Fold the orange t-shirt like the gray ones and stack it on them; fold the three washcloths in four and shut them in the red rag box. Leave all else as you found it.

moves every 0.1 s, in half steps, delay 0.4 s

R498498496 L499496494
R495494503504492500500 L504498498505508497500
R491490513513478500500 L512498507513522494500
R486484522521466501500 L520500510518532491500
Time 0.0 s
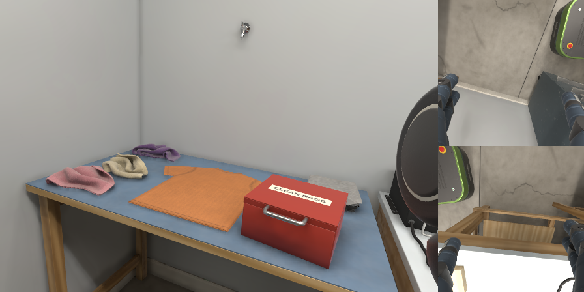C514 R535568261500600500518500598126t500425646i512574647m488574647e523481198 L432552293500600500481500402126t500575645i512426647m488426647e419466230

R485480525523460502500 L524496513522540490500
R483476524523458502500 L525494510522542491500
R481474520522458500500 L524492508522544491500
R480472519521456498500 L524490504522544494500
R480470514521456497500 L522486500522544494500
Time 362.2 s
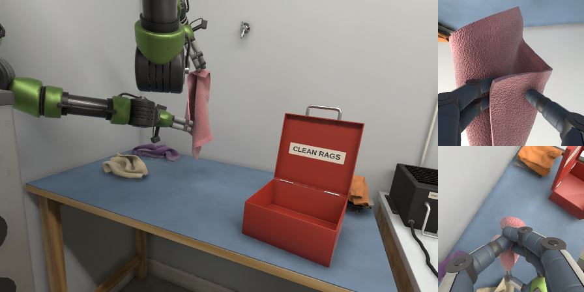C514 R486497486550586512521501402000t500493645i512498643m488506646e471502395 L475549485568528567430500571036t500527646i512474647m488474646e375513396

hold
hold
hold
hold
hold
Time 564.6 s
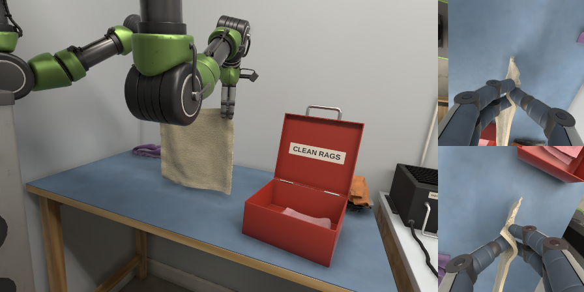C514 R511531453502600505497505400000t500493645i512505648m488504647e481513360 L454531470508599506526492596000t500507645i512496647m488497647e383513401

R475514421 L475502421
R471516403 L469504404
R465514386 L465506386
R462512376 L462508376
R466510390 L466510390
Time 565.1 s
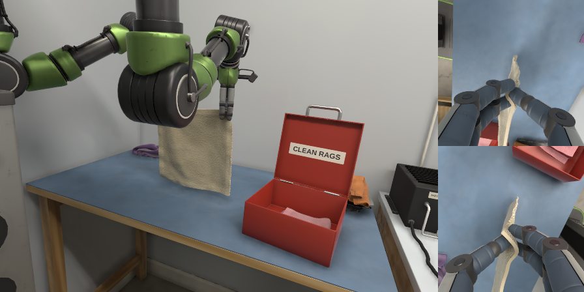C514 R509532447502600505497505400000t500493645i512505648m488504647e477513352 L452531464508599506526492596000t500507645i512496647m488497647e378513397

R474514419 L474516419
R493536481 L492538484
R512562543 L512562543
R528578591 L527578592
R536580616 L536580616
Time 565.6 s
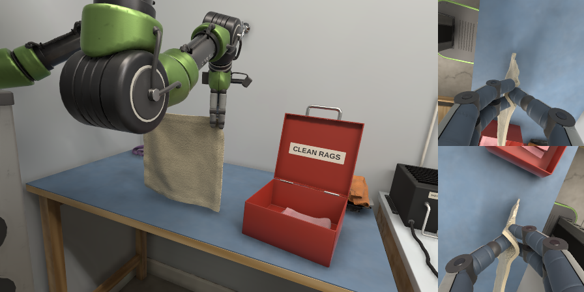C514 R502535425502600505497505400000t500493645i512505648m488504647e468510329 L446532442508599506526492596000t500507645i512496647m488497647e362512390

R538576624 L539576626
R535572623 L537574627
R534570615 L534572621
R530570608 L531572614
R528570598 L528572604
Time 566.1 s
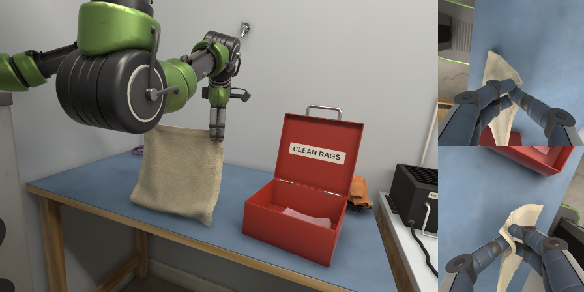C514 R505548436502600504497504400000t500493645i512505648m488504647e473512341 L449545453508600505526493596000t500507645i512496647m488497647e369513392

R527570592 L527570596
R523566580 L524568586
R521560570 L521562574
R515550553 L515552557
R509538538 L510538539
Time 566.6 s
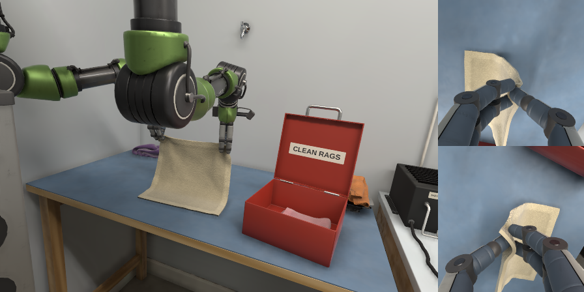C514 R512563459502600504497504400000t500493645i512505648m488504647e481512360 L456560476508600505526493596000t500507645i512496647m488497647e382513401

R505522520 L506522522
L503510510
hold
hold
hold
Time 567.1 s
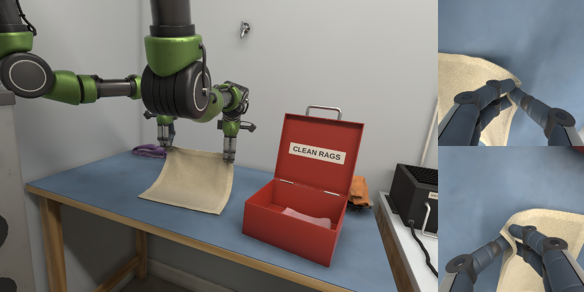C514 R516574471502600504497504400000t500493645i512505648m488504647e484511371 L460571490508600505526493596000t500507645i512496647m488497647e389511409

hold
hold
R497496493504500498500 L495496489504500498500
R494494483506500499500 L491494478507500497500
R491494467510502497500 L488494461509500496500
R486496453513502498500 L484496448511502495500
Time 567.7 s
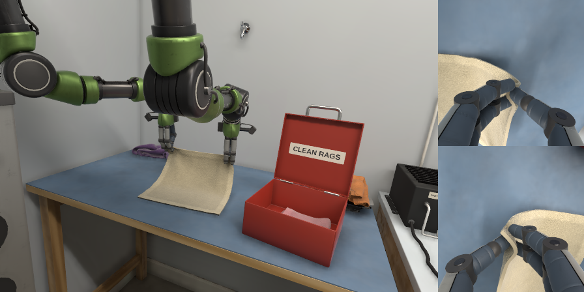C514 R516575472502600505497505400000t500493645i512505648m488504647e485511371 L460572491508599506526492596000t500507645i512496647m488497647e390511409

R481502438514502497500 L478500433513502496500
R478506426516502497500 L474506419513502496500
R477510416516502497500 L472512409515502495500
R473516408518502496500 L468520402516502492500
R473526404518502496500 L468532398516502492500
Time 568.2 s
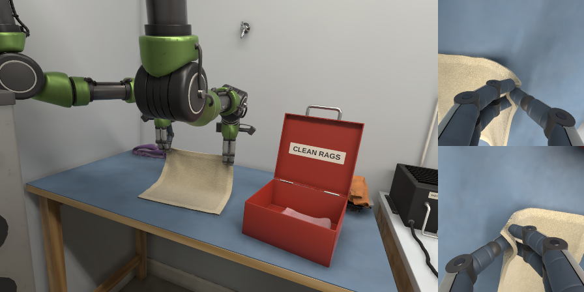C514 R514574466503599511496511401000t500493645i512505648m488504647e481512362 L458572483511599512526486596000t500507645i512496647m488497647e383513402

R473538404518502496500 L469544399516502492500
R473548408518502496500 L469556404516502492500
R474558415519502498500 L472564411516502492500
R478564422519502498500 L474570419514502493500
R481566429518504496500 L477570429514502493500
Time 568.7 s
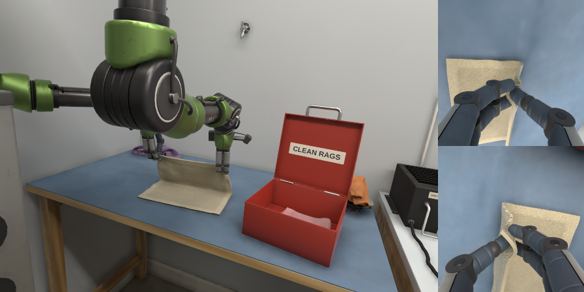C514 R510578449506597523495523403000t500493645i512505648m488504647e473512340 L452576465515596523526474593000t500507645i512496647m488497647e367512390

R484562439516504497500 L481566443514502493500
R488556448513504496500 L484558454513502494500
R492544461512502497500 L491546467511502495500
R494534474512502497500 L494536478509500496500
R497520486 L497522488
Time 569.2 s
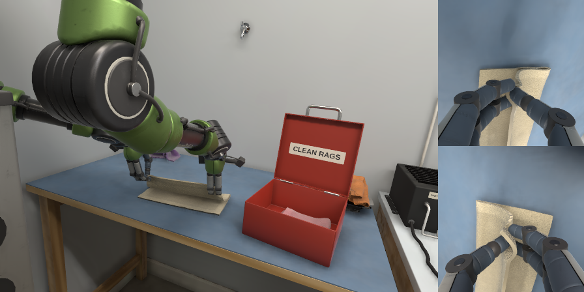C514 R505590434508593535495536407000t500493645i512505648m488504647e466509327 L447590449520592533526463589000t500507645i512496647m488497647e357511390

L497512495504500498500
R501502497
hold
hold
L499498498
